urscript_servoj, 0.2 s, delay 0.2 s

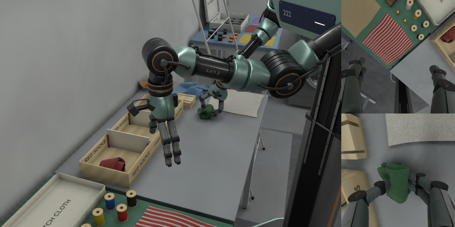R joints -49 31 102 -1 -40 -111, 182 -447 33, 28 -26 -93, -68 63 -38, 27, tips 0 -21 144, 12 23 145, -12 23 145. L joints 45 -17 64 -13 -109 98, 613 96 312, 0 0 -100, 0 -100 0, 126, tips 0 75 145, 12 -74 147, -12 -74 147. Torso joints 940. Base. Camera 850 755 800, -32 -81 -50, -93 38 -1
servoj([-0.8500, 0.5490, 1.7797, -0.0141, -0.7055, -1.9291]) # right
rq_move(200) # right
set_thumb([0.000, -0.021, 0.144]) # right
set_index([0.012, 0.023, 0.145]) # right
set_middle([-0.012, 0.023, 0.145]) # right
servoj([0.7797, -0.2925, 1.1097, -0.2192, -1.9042, 1.7072]) # left
rq_move(0) # left
set_thumb([0.000, 0.075, 0.145]) # left
set_index([0.012, -0.074, 0.147]) # left
set_middle([-0.012, -0.074, 0.147]) # left
set_torso([0.940])
set_base([0.000, 0.000, 0.0000])

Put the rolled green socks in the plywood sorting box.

servoj([-0.8467, 0.5691, 1.7823, 0.0229, -0.7169, -1.9406]) # right
rq_move(247) # right
set_thumb([0.000, -0.015, 0.143]) # right
set_index([0.012, 0.017, 0.144]) # right
set_middle([-0.012, 0.017, 0.144]) # right
set_base([0.000, 0.000, -0.0001])
